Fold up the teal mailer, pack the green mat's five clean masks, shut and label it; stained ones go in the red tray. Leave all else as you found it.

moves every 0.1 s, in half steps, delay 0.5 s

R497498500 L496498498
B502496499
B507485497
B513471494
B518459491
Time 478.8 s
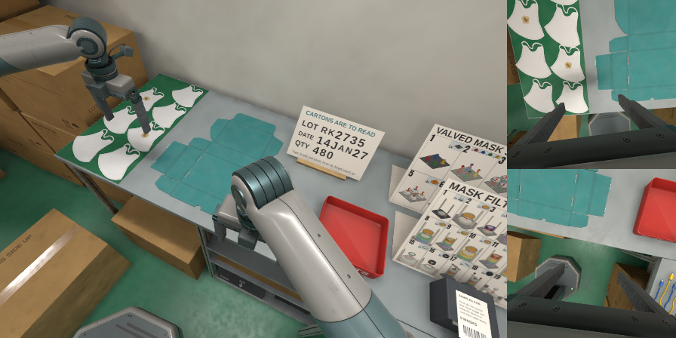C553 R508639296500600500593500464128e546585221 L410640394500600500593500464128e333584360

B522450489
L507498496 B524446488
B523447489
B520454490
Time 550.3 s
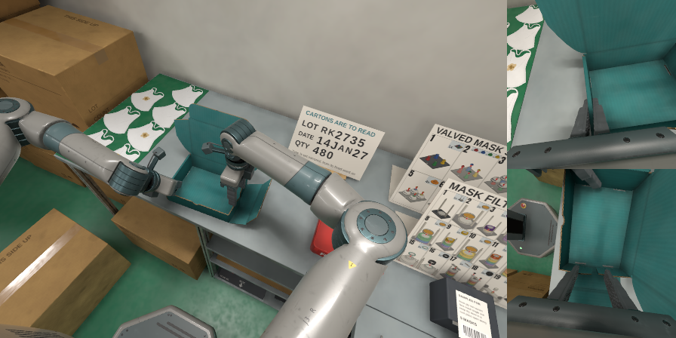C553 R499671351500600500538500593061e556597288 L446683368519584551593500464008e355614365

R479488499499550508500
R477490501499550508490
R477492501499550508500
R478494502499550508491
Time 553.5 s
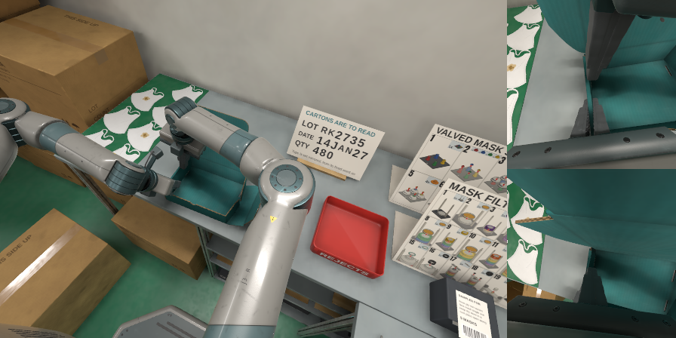C553 R451670378483598513591521464000e523597309 L445683368520584550593500463008e353615364

L500502497498500501507
hold
hold
hold
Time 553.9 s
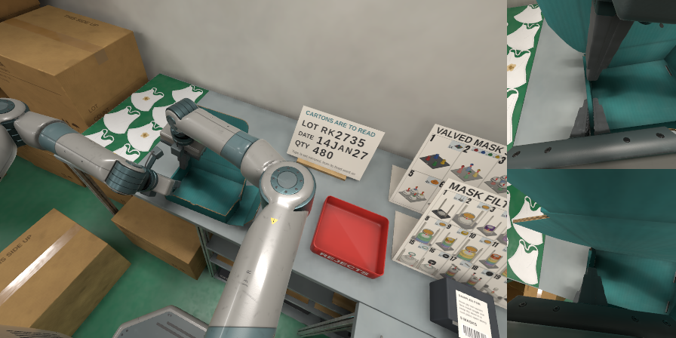C553 R451671378482597513591522464000e523598309 L445683368520584550593500463009e353615364

hold
hold
R499538498
hold
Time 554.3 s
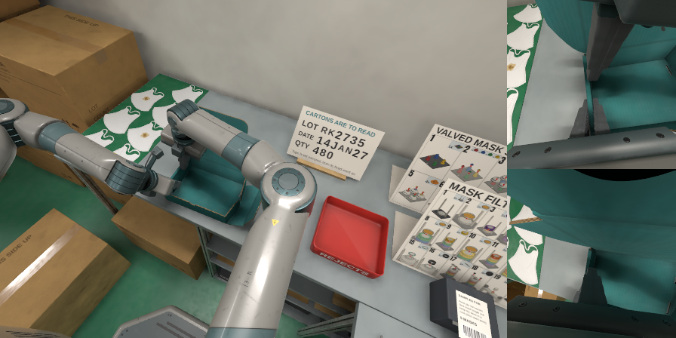C553 R451671378481597514591523464000e524598309 L445683368520585549593500463009e353615364

hold
R506492495 L502500499500500500490
R520452486496498495500
R554430465496498493500e538446477
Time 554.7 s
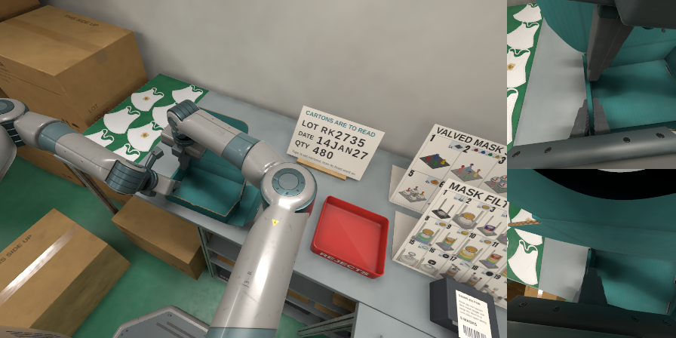C553 R451671378481597514591522464000e524598309 L445684368520585549593500463010e353615364

R586422444496498493500
R618436426497500490500
R630452418494500489500
R634462417493500488500e596464431
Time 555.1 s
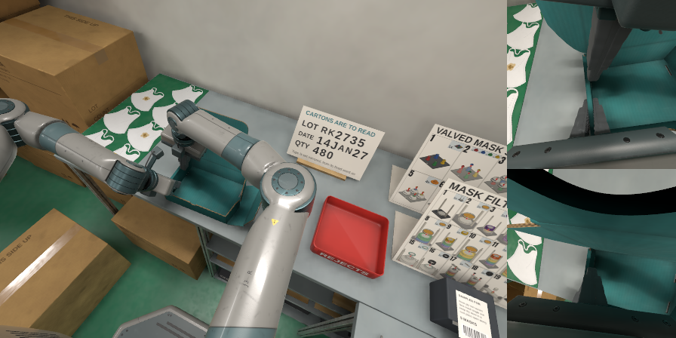C553 R452672378482597513591522464000e523598309 L445684368520585549593500463009e353615364

R634466417493500488500
R636468416492500491500 L499504498
R637472418494500492500 L499506498
R639480424496500498500e598496406
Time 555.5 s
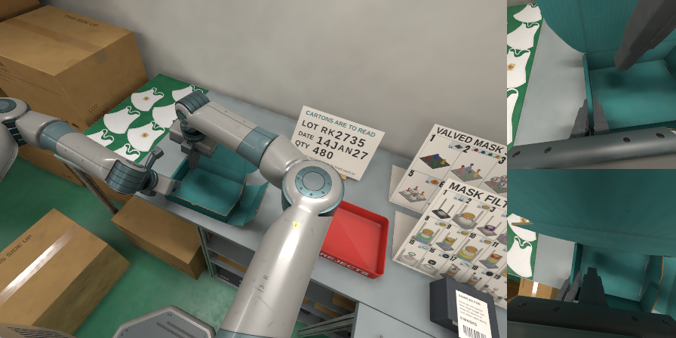C553 R465661370486598511592517464000e532590304 L445684368520585549593500463009e353614365

R639486429500500503500e599506397
R640494434502500509500e600518389
R639500436505500512500e595528385
R636510439504500515500e588538383
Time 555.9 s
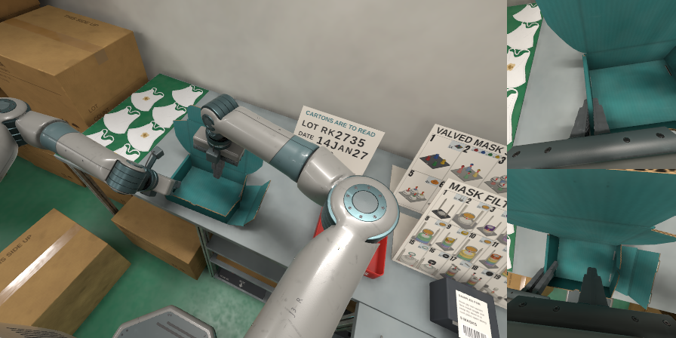C553 R486656358492599508592511463000e548585292 L445684368520585549593500463009e353614365

R629524442504500515500e577546387
R601560455e556556417
R567590471502500506500e536562449 L499508498
R531584484
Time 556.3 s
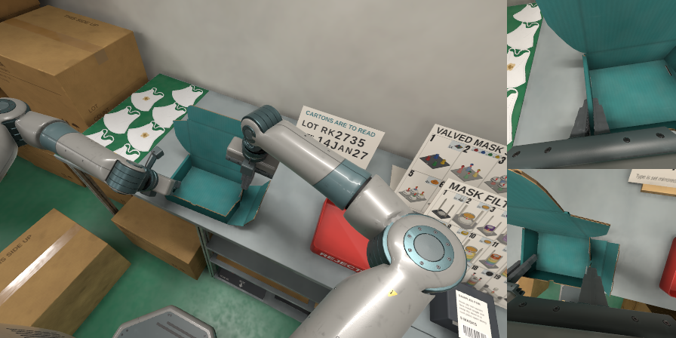C553 R508654347490599508592512463000e564585276 L445684368520585549593500463009e353614364

R512554493
hold
hold
hold
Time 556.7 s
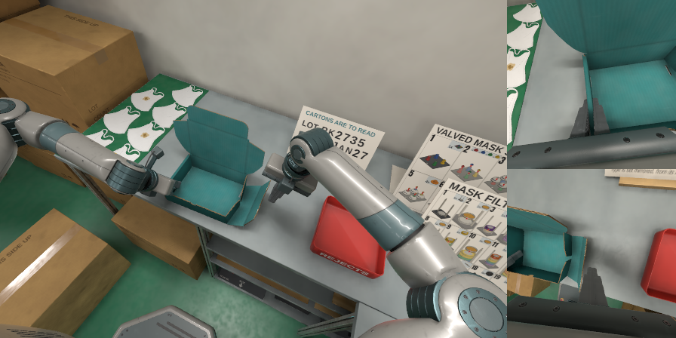C553 R528661339482598511591520464000e579594256 L445684368520585549593500463009e353614364

hold
hold
hold
R497496500
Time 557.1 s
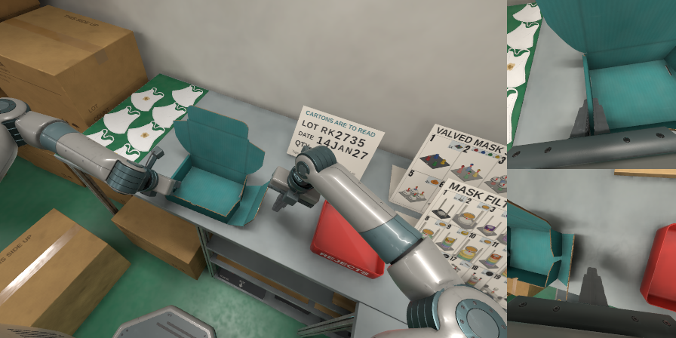C553 R530668338482598511591521464000e580597255 L445684368520585549593500463009e353614364

hold
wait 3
R498538501e499516508
R494572505e499534511
R470574514504500499500e492534525
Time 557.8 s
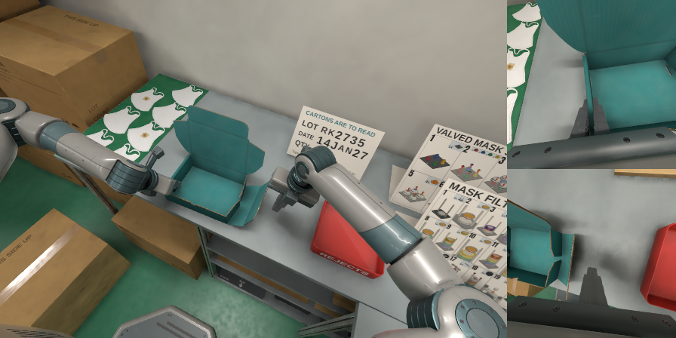C553 R529668338482598511591521464000e580597255 L445684368520585549593500463009e353614364

R448548522509500498500e486518533
R440510524512500495500e486504530
R446486519516502494515e486490524
R453466513518502493500e493482511
R455452506518502493527
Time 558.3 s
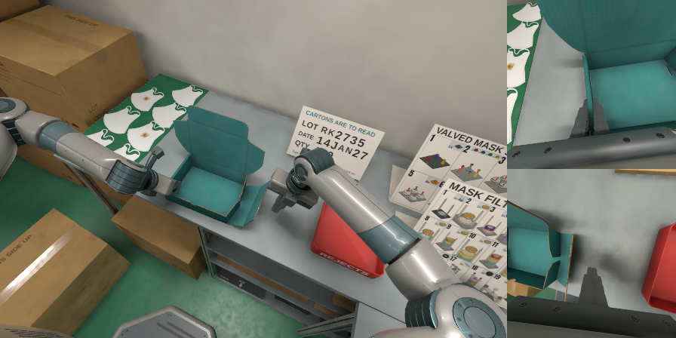C553 R529672339482598511591521464000e580599256 L445684368520585549593500463009e353614364

R449440504520502496500
R438436507524502498510
R429450515527502501500
R424470521528500503510
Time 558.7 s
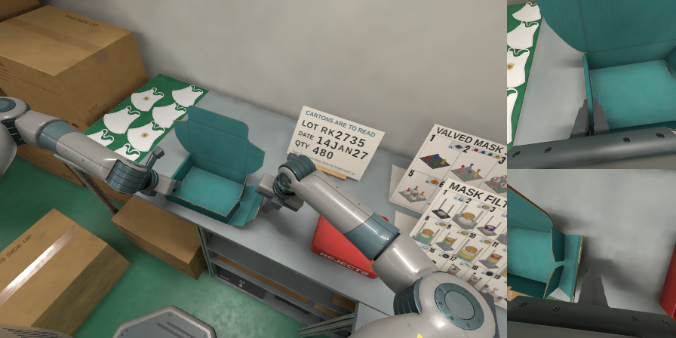C553 R522677342484597516591521465003e578601260 L445684368520585549593500463009e353614364

R424494527528500503500
R428512529528500503505
R434526526528502503500
R440534521527502498500e481538534
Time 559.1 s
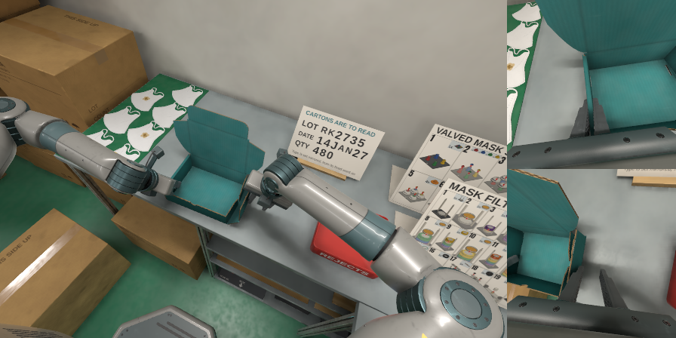C553 R514669343487596527591522466040e577596260 L445684368520585549593500463009e353614364

R448536512521504488500e468528552
R454536504512506474503
R467534498504508468500
R482538497501510463500
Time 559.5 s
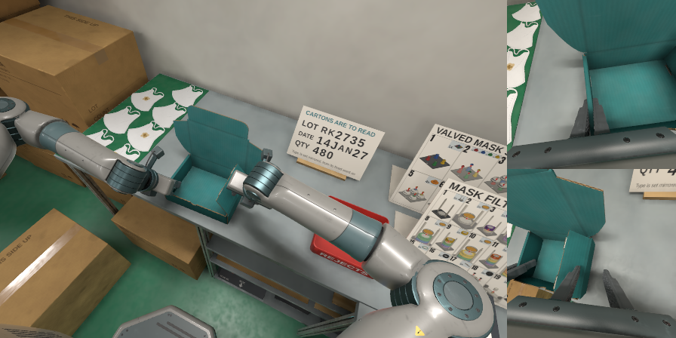C553 R503666347487590541591528469055e576598264 L445684368520585549593500463009e353614364

R496538495497510461500
R503536495494510461493
R509532492491510464500
R514530491490510466495
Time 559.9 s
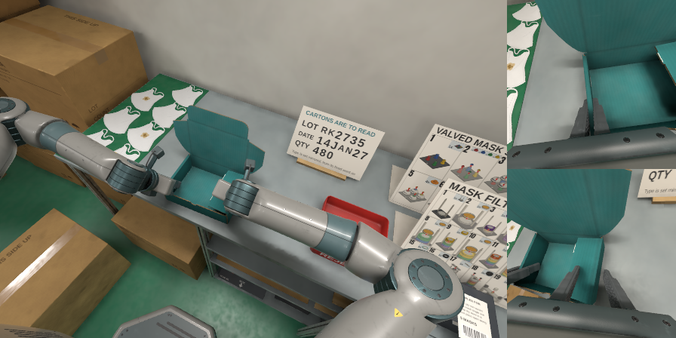C553 R495671350492585552592527471057e572602270 L445684368520585549593500463009e353614364

R518526490489510471500e449496548
R522522489490508475493e460494536 L500506500
R524518491493506482500e474496522
R524516491495504491461
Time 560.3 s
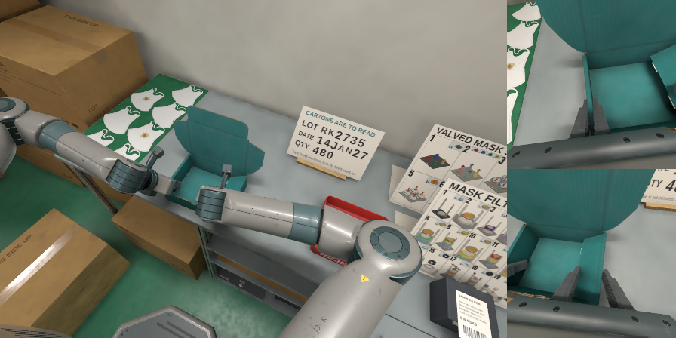C553 R492677349511585552594509466050e562602283 L445684368520585549593500463009e353613364

R518510493500500503500
R512510495502498509500
R504510499503496513500
R500510500504496517500
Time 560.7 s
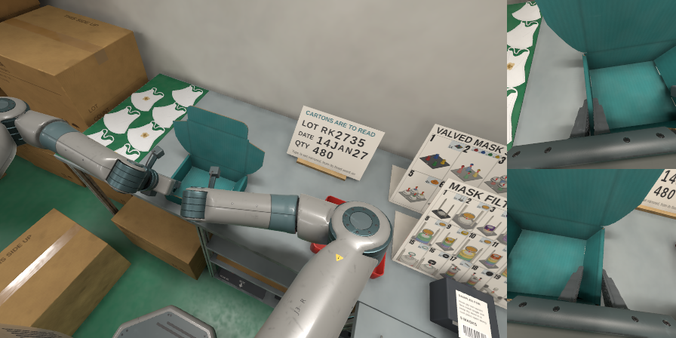C553 R495682348528584546592490461039e553601291 L445684368520585548593500463009e353614364

R500508500502498512500
hold
hold
hold
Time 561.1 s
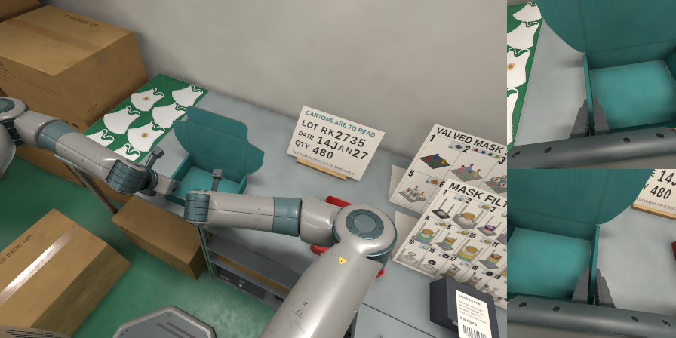C553 R497682347524584548592495462011e558603287 L444684368519585549593500463009e353614364

hold
L502506499500500500519
hold
hold
hold
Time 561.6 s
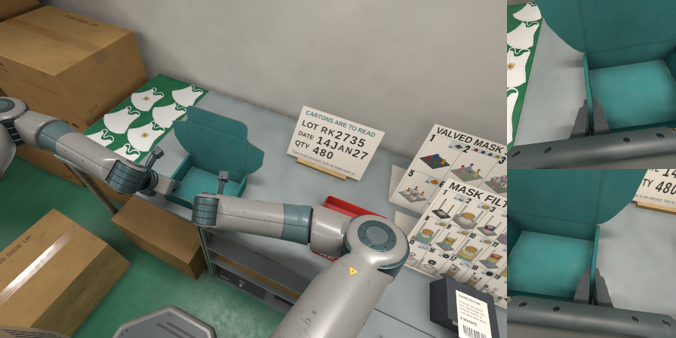C553 R497682347520584550593500463009e560604284 L444684368520585549593500463009e353614364

L499474496
L497430490
L494392484
L493374482e494418499
L508390485493502501500
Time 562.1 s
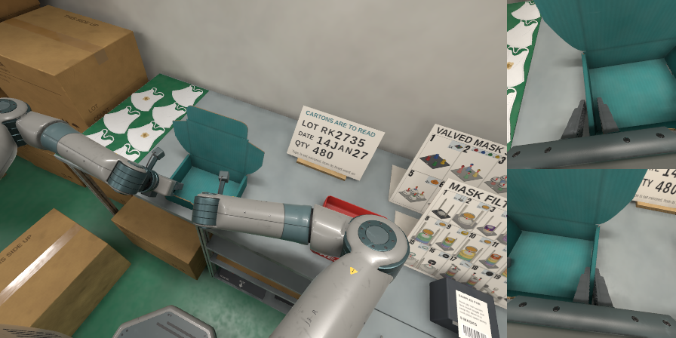C553 R497682347519584550593500463009e560604284 L445685368520585549593500463028e353614364

L537420488480502504500
L568448488465502505493
L588466487457504504500
L605478489453504503490
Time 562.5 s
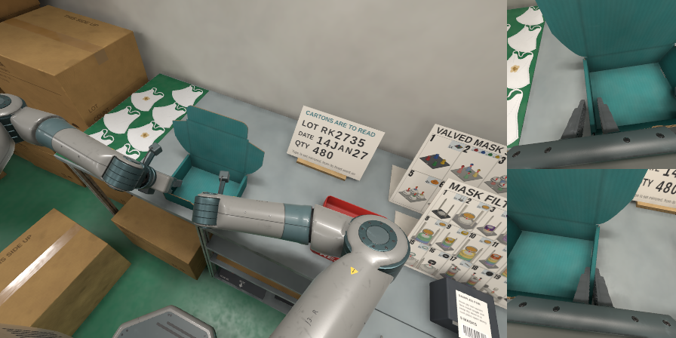C553 R497682347519584550593501463009e560604284 L444677367520585549593500463028e353610365

L616490490452504501500
L629500489455504499494e609514506
L638506487461504496500e616522502
L639510483468504496495e624518496
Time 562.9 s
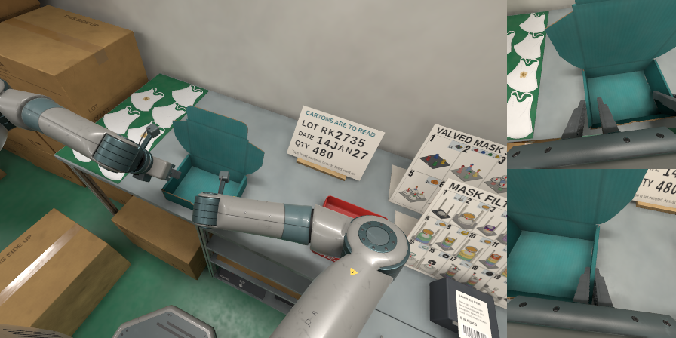C553 R497682347519584550593501463009e560604284 L448663365519589542593498462023e356600365

L641512476475502495500
R500508497500500503500 L635522474483502496500
L622536474486502496500
L594548479
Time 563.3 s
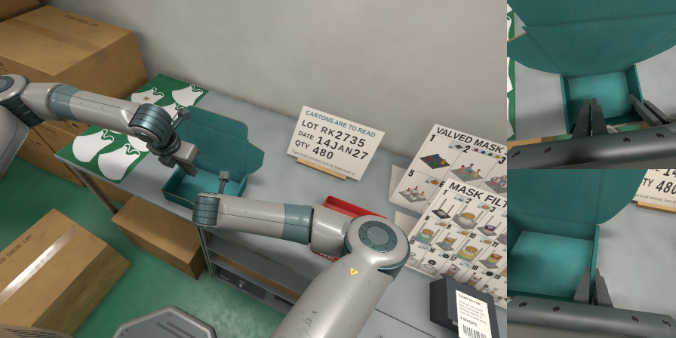C553 R497682347519584550593501463009e560604284 L465660364518597517592490462004e370599366

R500508500 L557552487
L526542494
hold
L502512499
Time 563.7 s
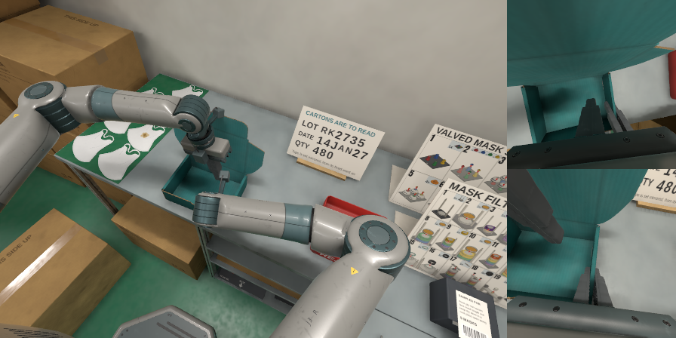C553 R497682347519585550593501463009e561604284 L490663361520598500591481463000e394603365

hold
hold
R499508498500500500507 L500518500
L500528500
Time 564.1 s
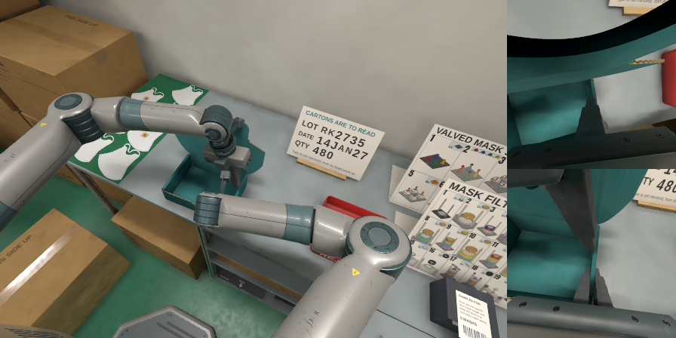C553 R497682347518585550593502463009e561604284 L499670359521598497591480463000e400607363

R499506498500500500507 L500536500
L500542500
L500542500
L500540500
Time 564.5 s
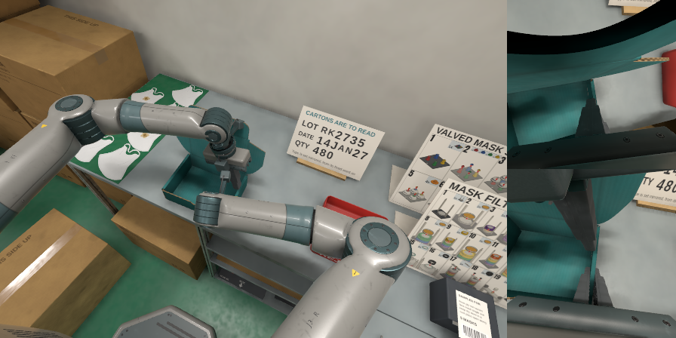C553 R497682347518585550593502463009e561604284 L499670359521598497590479463000e400608363

hold
hold
hold
R499502498500498500490 L500510500
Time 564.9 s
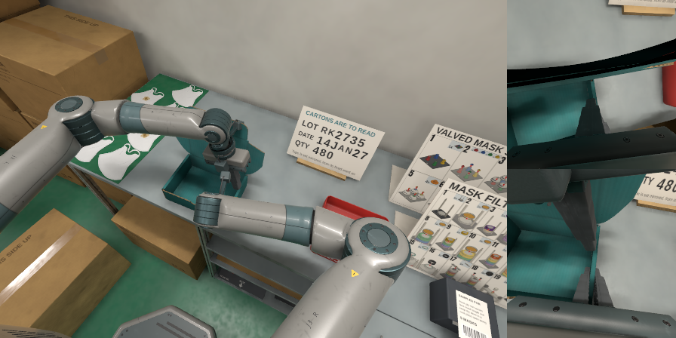C553 R497683347518585550593502463010e561605284 L499671359522597497590478463000e400609364

L500480500e507478499
L500452500
L493426498501498502500
R499502498 L452424493501494502500
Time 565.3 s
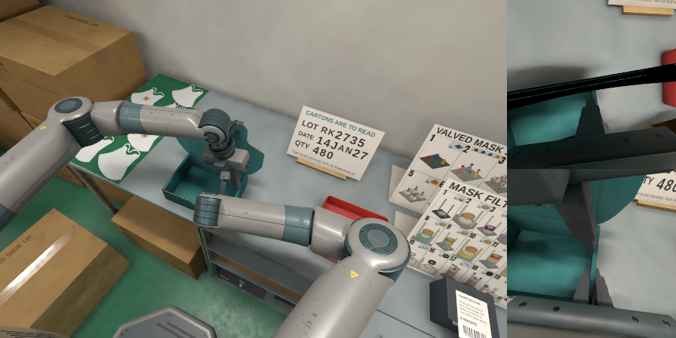C553 R497683347519585550593501463009e561605284 L499671359523597496590477463000e399610364

R500502503 L405440488500488503532
R504500517 L368460488501484504500
R508498535500502500500 L350470489499482506540e373480517
R513496557 L346478493498482507528e364484511
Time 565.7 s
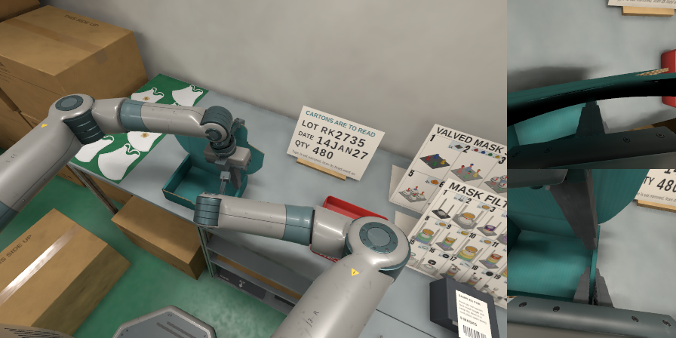C553 R497683347519585550593501463009e561604284 L500669359521598496590479463000e400608363

R519496570500504503500 L343482498498482507522e363484504
R524496582501504502500e484496516 L342488504498482507500e358494498
R523498587501504502500e480498519 L341492509498482507507e357496491
R524498589501504502500e477500522 L341496515496482508500e357500484
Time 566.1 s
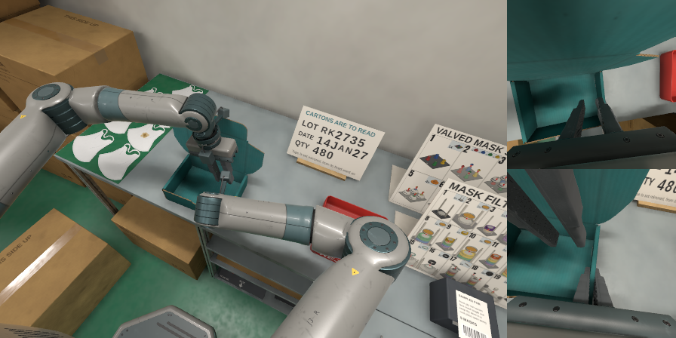C553 R497683348519585550593501464009e561604284 L486659357520598498593480468047e391602365

R523500585503504500500 L342498519496480508500
R521502576503504500500 L343498521498480507500
R518504566503504500515 L345498522498480507500
R513504544 L345498522498482507500
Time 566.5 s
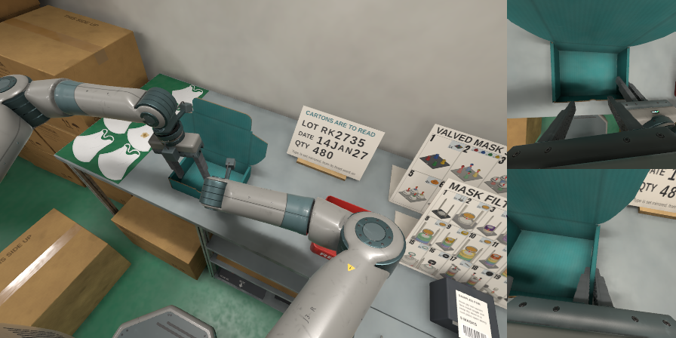C553 R501683361519585549592501462009e558603286 L459656358518598500596483479085e363599366

R507494521 L347500523498482507500
R500458500 L347498523496482508500e373502441
R494418487500500500504 L346498521496480508500
R493388482e504428489 L346498521496480508500
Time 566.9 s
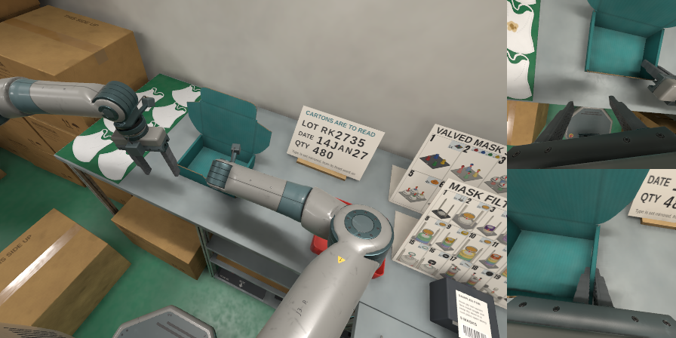C553 R503683373520585549592501460009e555604289 L438656360515599500598485488085e346599363

R495382475498498501500e507422484 L346498521498480507500
R511398447495498504500e531436462 L347500523501480507500
R530422410489496509500e556448433 L347498523501482507500
R544440381486494511500 L349498521501482507500
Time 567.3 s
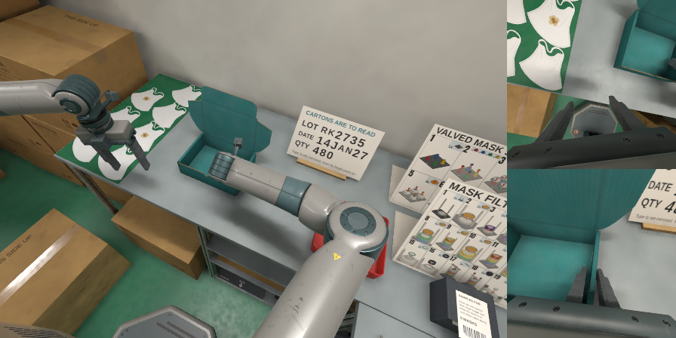C553 R504679377521585549591502459028e554602290 L411656365511599500599489499085e320600352

R550450365484494516500 L349498521499480508500
R550456360483494514500 L347498523499480508500
R550462357482494515500 L345500522499480508500
R551472354482494515500 L345498522501480507500
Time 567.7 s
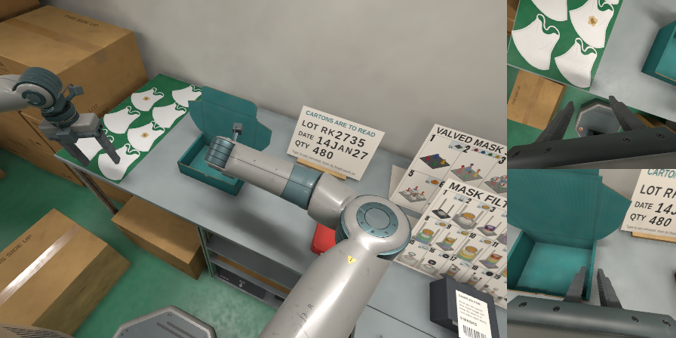C553 R504664372520585548591502460028e556593288 L389656368509600500599491509085e306601342

R552478353482494515500e571494366 L347498523499480506500
R554482352482492515500 L347496523501480507500
R552484350480492517503 L355498519499482508500
R552484350480492517500 L394498513
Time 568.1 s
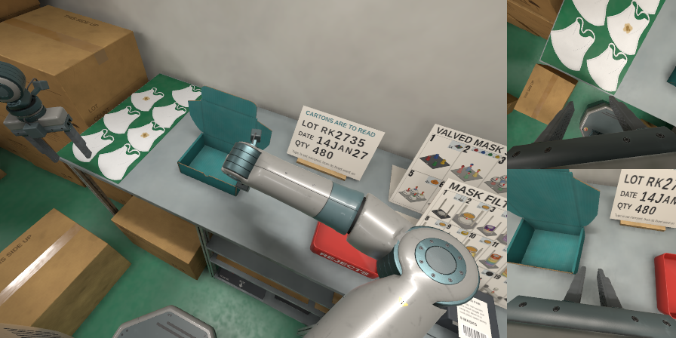C553 R512656352512590542592506462028e568587272 L366656372505600500598495519085e292603329

R550486357482494515500 L438498507
R538490396486496511500 L476498502
R523496437
hold
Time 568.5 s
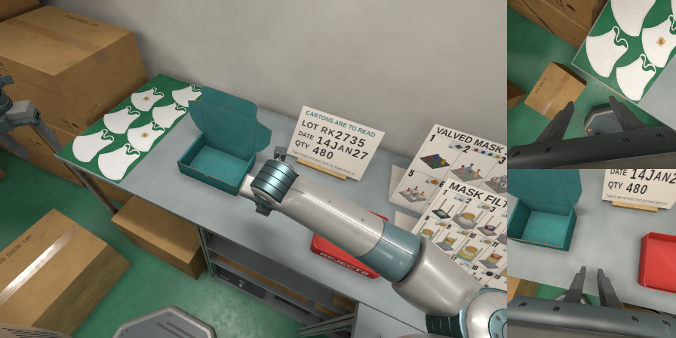C553 R521652327502594533593510466030e582586247 L339656376502600500595498531085e281605314

hold
R500498497
hold
hold
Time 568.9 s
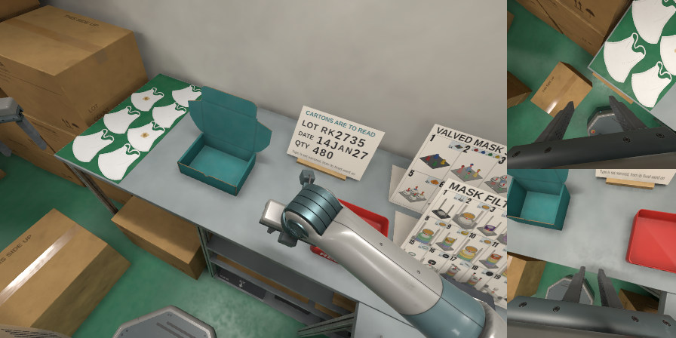C553 R528650309494597525593514467031e587589228 L331656377500600500594500533085e280605311

hold
hold
hold
hold
R502500496
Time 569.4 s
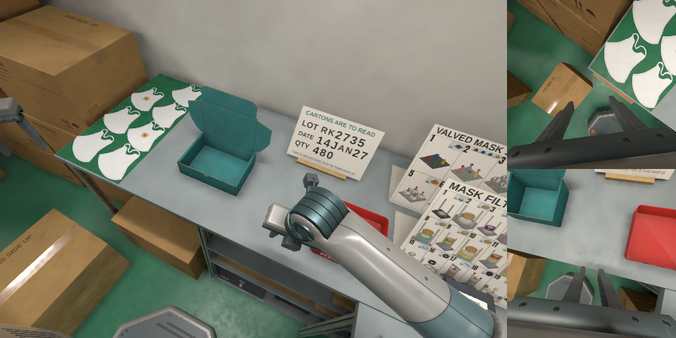C553 R528650308494597524593514467031e587589228 L331656377500600500594500533085e280605311

R503500495 L499496496
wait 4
B500500499
B502503492
B504508478
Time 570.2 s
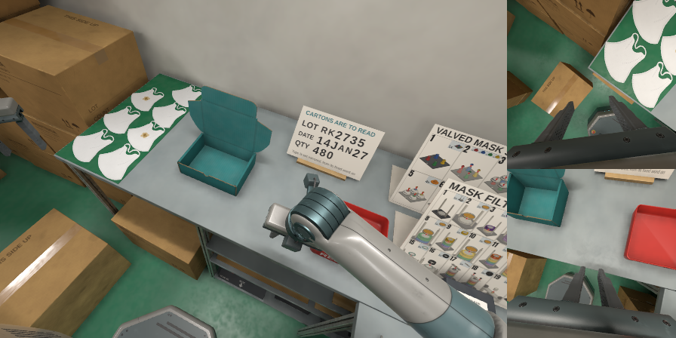C553 R528650308494597524593514467031e587589227 L331656377500600500594500533085e280605311

B508514462
B511518449
B514522438
B515524431
B516525427
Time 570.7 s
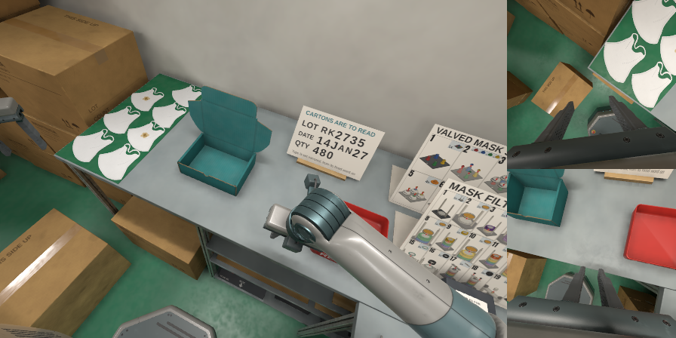C553 R529650307494597524593514466031e587589226 L332656378500600500595500533085e280605312

B516525428
B514523432
B512520441
B510516452
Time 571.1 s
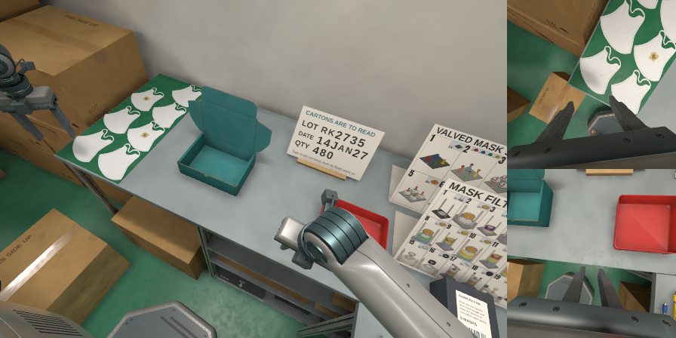C553 R536650299498597525587514454031e582589210 L350656396500600500598500519085e290605338

B507512466
B504506482
hold
hold
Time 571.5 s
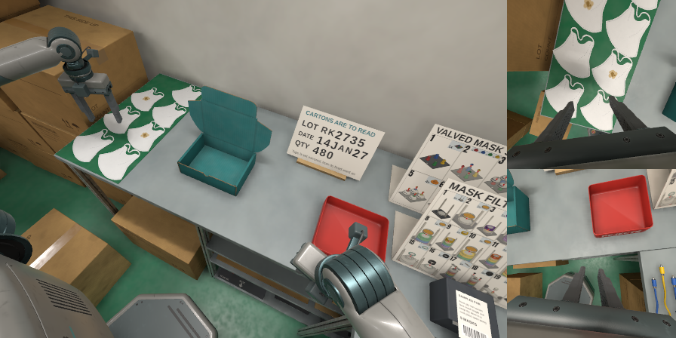C553 R544650282504597525574514435031e567589182 L386656419500600500600500496085e317605380

hold
hold
hold
L498544501
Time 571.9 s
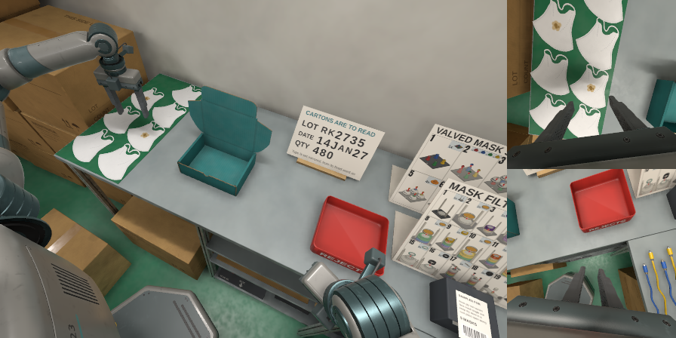C553 R546650275506597524569514429031e563589176 L401656426500600500599500487085e325605389

L496590501500498500500
L494630502500496500500
L493640504
L494624502
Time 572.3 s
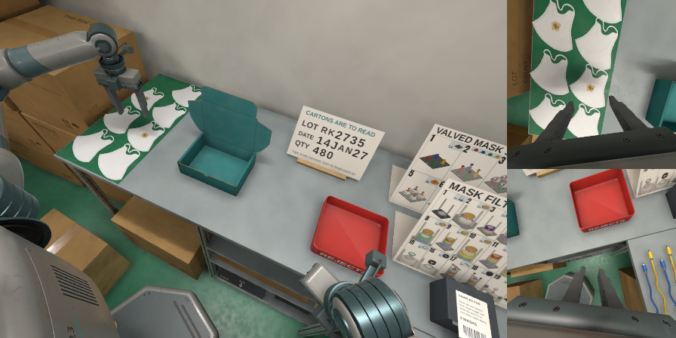C553 R546650275506597524569514429031e563589176 L400656425500600500599500487085e325605389

L496598501
L497568500
L499544498
L499526496
